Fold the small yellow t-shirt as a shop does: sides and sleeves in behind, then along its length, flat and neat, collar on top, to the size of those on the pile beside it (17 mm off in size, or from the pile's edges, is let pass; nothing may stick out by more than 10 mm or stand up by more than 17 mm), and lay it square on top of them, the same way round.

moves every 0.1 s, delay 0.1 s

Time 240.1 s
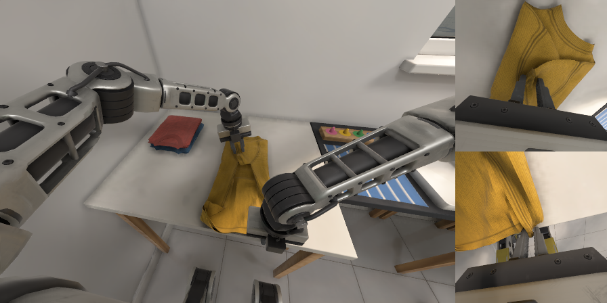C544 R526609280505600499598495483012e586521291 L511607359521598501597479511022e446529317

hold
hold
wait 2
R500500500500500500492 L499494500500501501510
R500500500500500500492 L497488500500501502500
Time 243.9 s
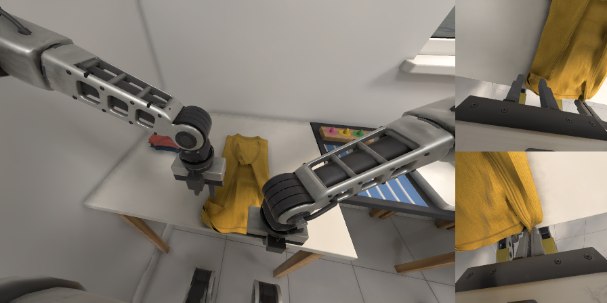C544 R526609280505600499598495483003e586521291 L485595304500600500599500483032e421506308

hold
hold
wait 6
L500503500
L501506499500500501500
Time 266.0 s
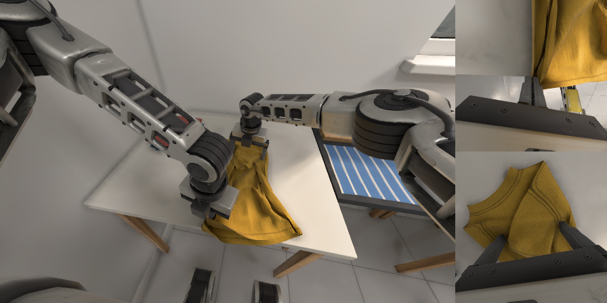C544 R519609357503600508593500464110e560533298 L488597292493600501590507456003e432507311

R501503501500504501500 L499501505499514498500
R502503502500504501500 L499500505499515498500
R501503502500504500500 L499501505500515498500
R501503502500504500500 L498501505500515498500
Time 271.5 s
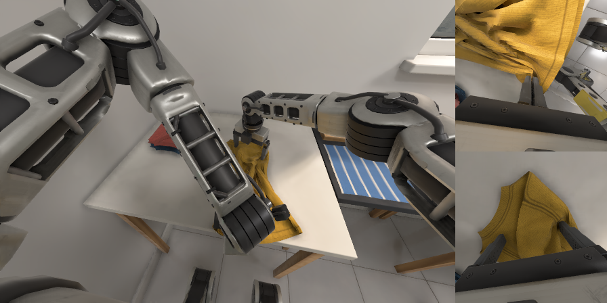C544 R521609360503600507582502443110e559534298 L502605291493594533498533406003e463508311

L491495506496492498500
L490495507495491499500
L490496507494490499500
L490498507495489498500
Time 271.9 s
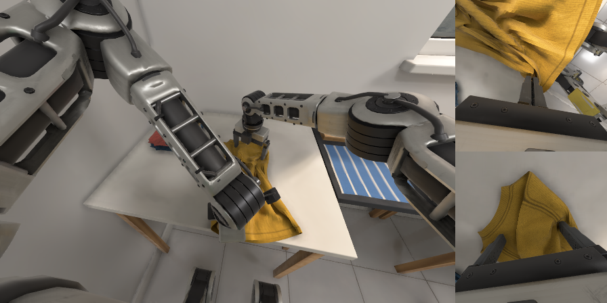C544 R521609360503600507582502443110e559534299 L498602294491596526510527404003e453507312

L489499508495488497500e478499500
L488500508496485497500
L487501508496483497500
L487502508496482497500
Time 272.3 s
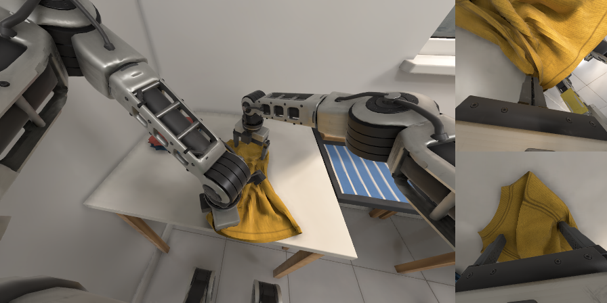C544 R521608360503600507582502443110e559534299 L493602297491598518530519407002e443507313

L487502509497482496500
L488502508497482497500
L488503507497483497500
L490503506497483497500
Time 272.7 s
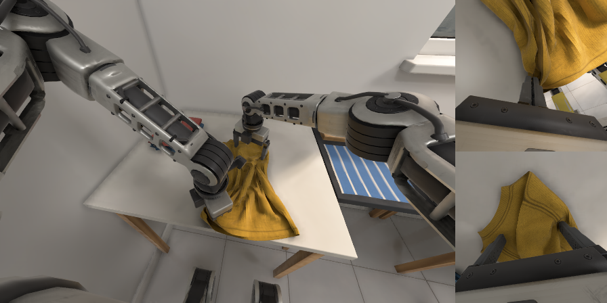C544 R521608360503600507582502443110e559534298 L488603300492599510554513417002e433509312

L492503505497483496500
L494503504497484497500
L494504503497486497500e490502497
L495504502498487498500e491502498
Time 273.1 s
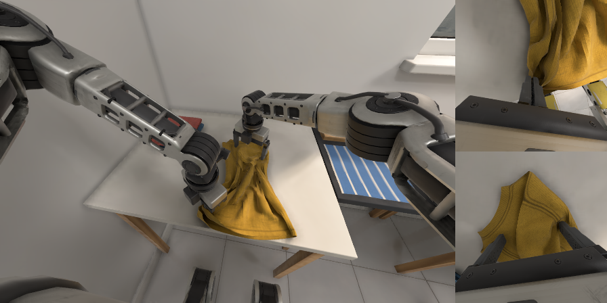C544 R521608360503600507582502443110e559534298 L484604302495600504573506432002e426511311

L496504502499487498500e490504499
L497504502499488498500e491505499
L497504502498490498500e492504498
L498504501498491498500
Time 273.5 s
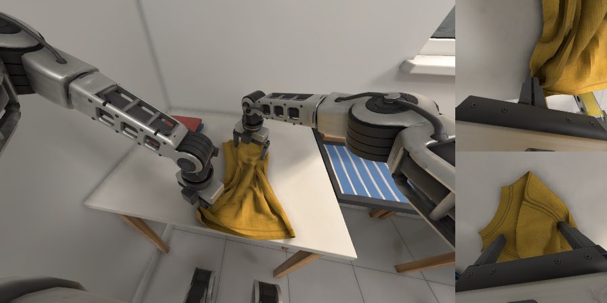C544 R521609360503600507582502442110e559534299 L483606303498600502584502446002e422513311

L499503501499492498500
L499502500500495499500
hold
hold
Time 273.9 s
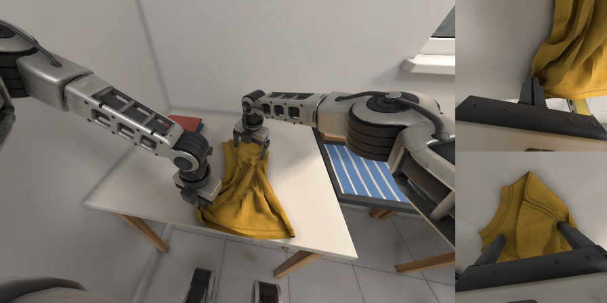C544 R521608360503600507582502443110e559533298 L482606303500600500589500455002e421514310

hold
hold
L500500501499500500533
hold
L500500500500500500500
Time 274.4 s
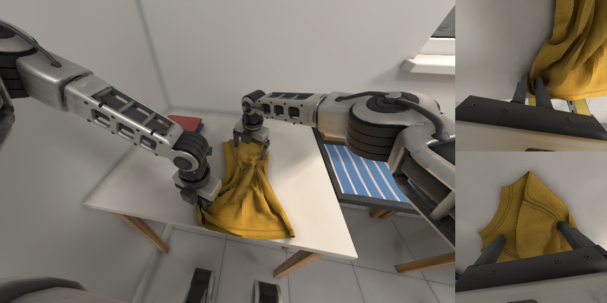C544 R521608360503600507582502443110e559534298 L482606303500600500589500454035e420514310

hold
hold
hold
R500499500 L501498501
R500492500500499501500 L500494501500498500500
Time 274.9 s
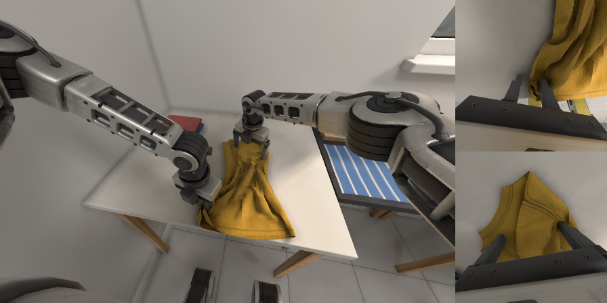C544 R521608360503600507582502443110e559533298 L482606303500600500589500454035e421514310

R500485500501498501500 L500490500500497500500
R501479499501498501500 L500487499500497500500
R503477498500498501500 L499486500500497500500
R504479497499497500500 L498485501500496500500
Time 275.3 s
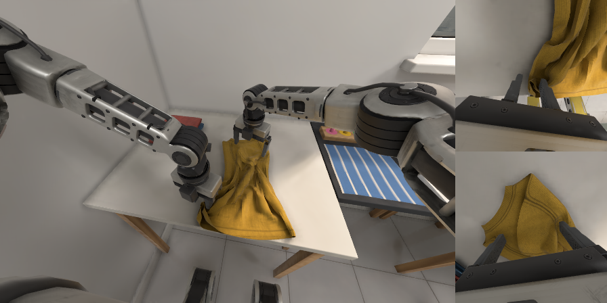C544 R522601359502600508583503445110e562528298 L482602303500600500591500458035e419511308

R505480496500496500500 L498484501500495500500
R507481494499494500500 L498484501500495501500
R511482492499493500500 L497485501500495502500
R513483490499492500500 L496485503499494503500e500488496
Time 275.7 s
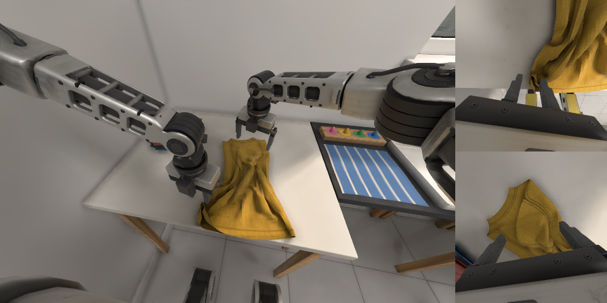C544 R524593357501600507587502451110e568523297 L481595303499600500593501464035e416507306

R517484487499492499500 L494485505499494504500
R520485485499493499500 L493485507500494504500
R521487483499493500500 L492486508500495504500
R522489482499493500500e527487488 L492487508499495504500
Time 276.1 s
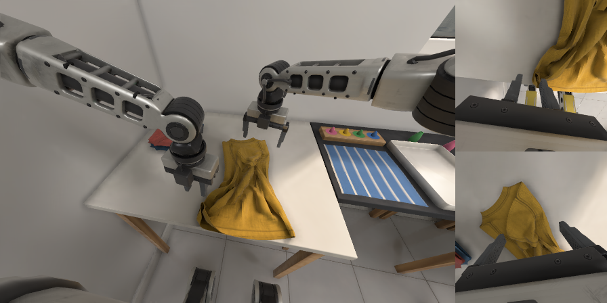C544 R532586352501600507592501461110e579518293 L478589305494600499596505473035e416503304

R523492482499494500500e526488487 L492489509499495503500
R523494482499494500500 L491490510500495503500
R522496483499495500500 L491492509500496503500
R520498485499496499500 L493493508500497503500
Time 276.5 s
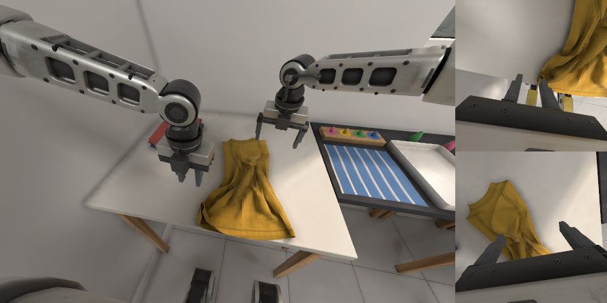C544 R542583344501600506595501470110e590514288 L475584309489599498597510480035e414502303

R514499489499497499500 L495495505500498502500
R506499495 L498498503
L499500501
hold
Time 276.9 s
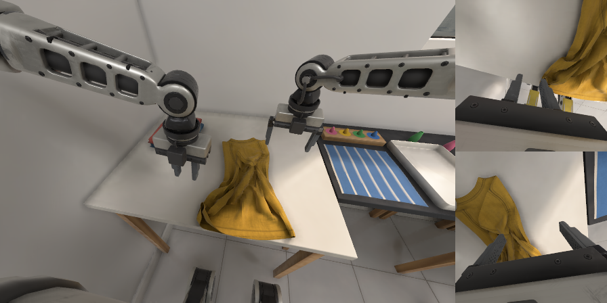C544 R547582340501600505596500473110e594513285 L473582311487599497598512482035e413501302

hold
hold
B501500500
B503500500
B504500500
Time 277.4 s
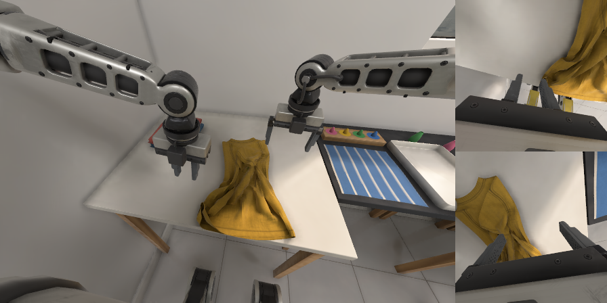C544 R546582340501600505596500473110e594513286 L473582311487599498598512482035e413501302

B504500500
B504500500
B505500500
B507500500
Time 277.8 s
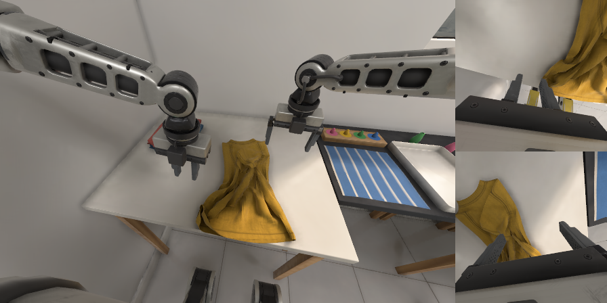C544 R546582340501600505596500473110e594513286 L473582311487599498598512482035e413501302

B508500500
B508500500
B509500500
B509500500
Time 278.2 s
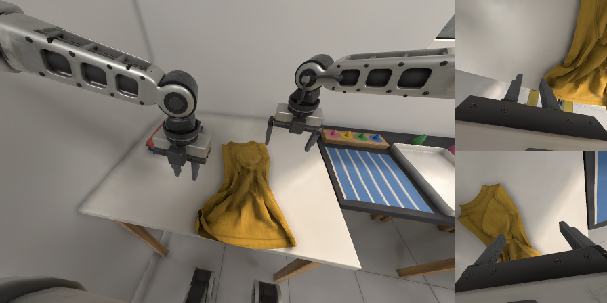C544 R546582340501600505596500473110e594513286 L473582311487599498598512482035e413501302

B510500500
B510500500
B511500500
B511500500
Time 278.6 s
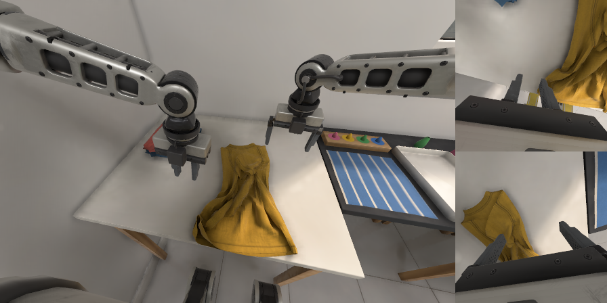C544 R546582340501600505596500473110e594513285 L473582311487599497598512482035e413501302

B511500500
B511500500
B511500500
B510500500
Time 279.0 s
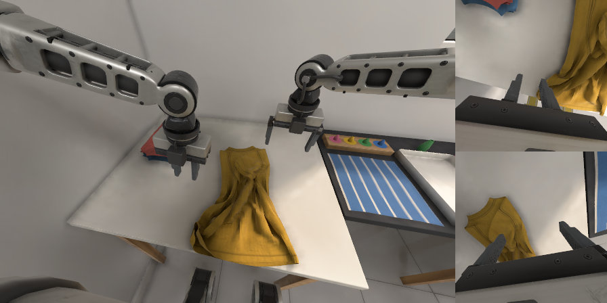C544 R546582340501600505596500473110e594513285 L473582311487599497598512482035e413501302

B510500500
B510500500
B510500500
B509500500
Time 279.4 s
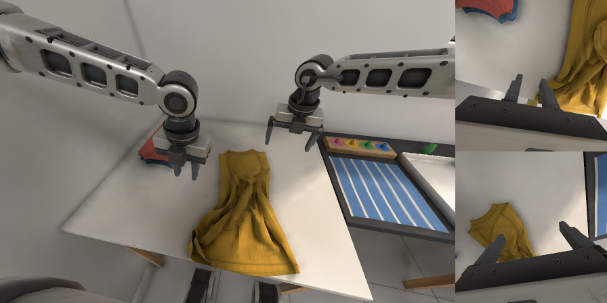C544 R546582340501600505596500473110e594513285 L473582311487599497598512482035e413501302

B508500500
B507500500
B507500500
B506500500
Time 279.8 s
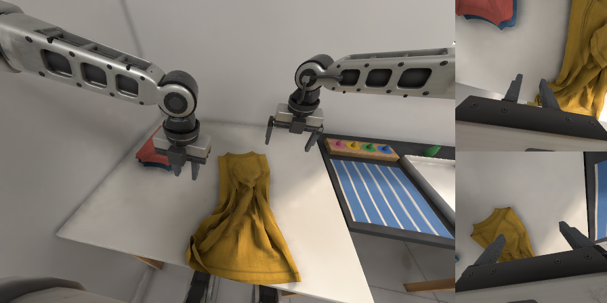C544 R546582340501600505596500473110e594513285 L473582311487599497598512482035e413501302

B505500500
B504500500
B503500500
B502500500
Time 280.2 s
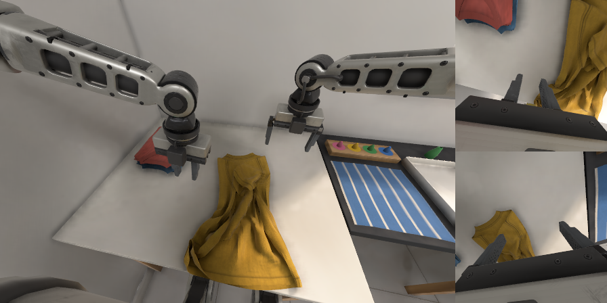C544 R546582340501600505596500473110e594513285 L473582311487599497598512482035e413501302

hold
hold
hold
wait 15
R499500502500503500460 L502500505500503499500
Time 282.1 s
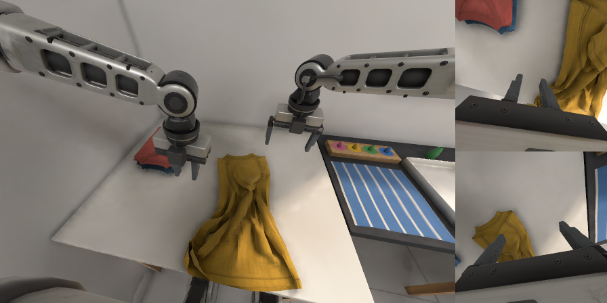C544 R546582340501600505596500473110e594513285 L473582311487599497598512482035e413501302

R498500503499506500460 L505500510500507498500
R497501504498508500460 L507500513500509498500
R496501505498509500466 L508500514500509498500
R496501505499510500500 L509501515499510497500
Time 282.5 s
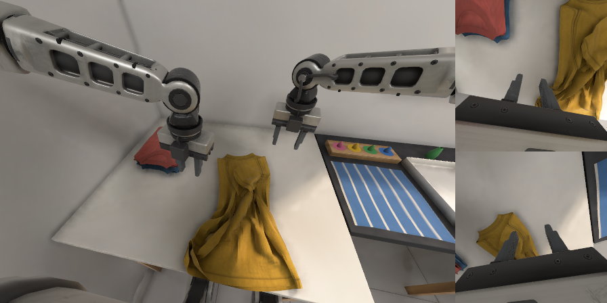C544 R545582342502600503593499463036e591514287 L475582316490599499595509471035e414503303

R496501505499511500500 L509501516499512496500
R496502506498512500500 L509501517500513496500
R495502506498513500500 L509501518500513497500
R495503506498513500500 L510502518500514497500
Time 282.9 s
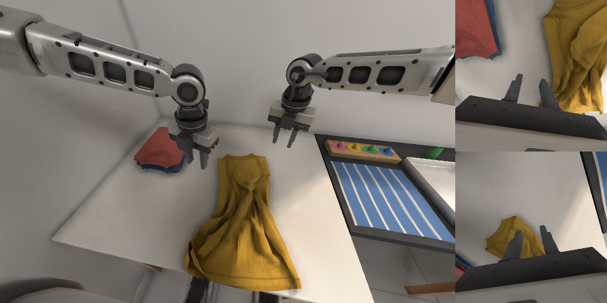C544 R543583344502600500585498447036e587515289 L479583323495600499588504454035e416506305

R495503506498513500500 L510502518499515496500
R495504505498514500500 L510502518499515495500e505505504
R494504505498515500500 L510503517500515496500
R494504505498515500500 L510503516500515496500
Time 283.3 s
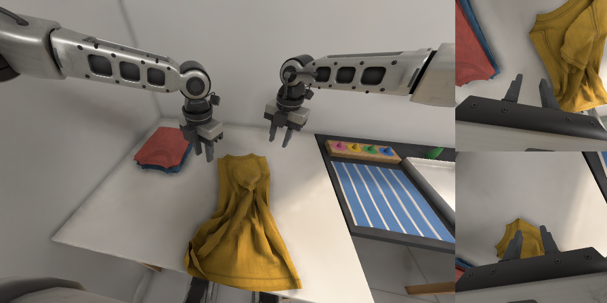C544 R541585347502600496572496430036e583516292 L483584331500600498576499435035e419508308

R494504504498515500500 L509503515499516496500
R494504503498515500500 L508503515499516496500
R493505503498514501500 L509504514499516497500
R494505503498514501500 L509505513499516498500
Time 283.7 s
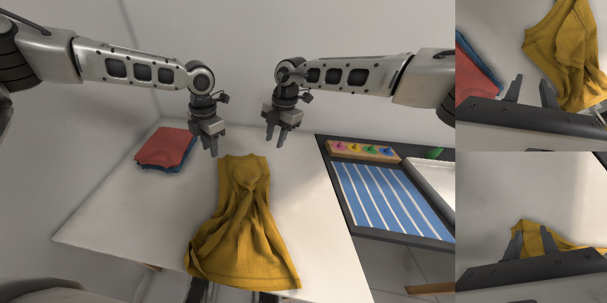C544 R538587348500600493555494417036e579518294 L487585337505600496558494419035e421513310

R494506503497515500500 L508506512498515499500
R494506503497514500500 L507506512498515498500
R493507502498513500500 L507507511498515498500
R494507502498513500500 L506508510499514499500
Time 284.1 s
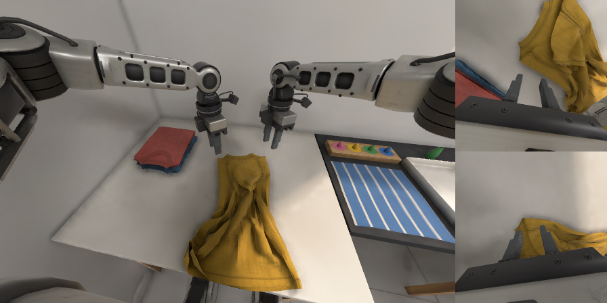C544 R536589349498599489536491407036e575521295 L491588343506599491538490408035e426517312

R495507502498513500500 L507508509499514499500e512506504
R495507502498512500500 L506509509499513498500e512506504
R495506502498511500500 L505508508498512499500
R495506501498511500500 L504508506498511499500
